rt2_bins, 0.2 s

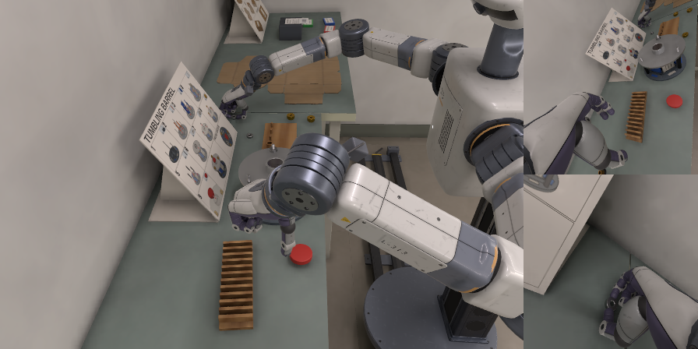R 717 -392 -5, 3 -1 -100, 99 -13 3, 9, tips 18 30 106, 18 62 108, 7 44 71, -10 40 63, -21 39 57. L 510 418 285, -1 0 -100, -71 70 0, 63, tips 15 -8 124, 23 -86 126, 6 -85 126, -10 -41 66, -22 -39 59. Base. Camera 455 856 771, 11 -77 -63, -99 -10 -5

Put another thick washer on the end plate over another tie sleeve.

0 128 128 130 128 128 128 255 128 128 128 128 128 128 128 128 127 128 128 127 128 128 127 128 128 128 128 128 128 87 128 128 128 128 128 128 128 128 128 128 128 128 128 128 128 128 128 128
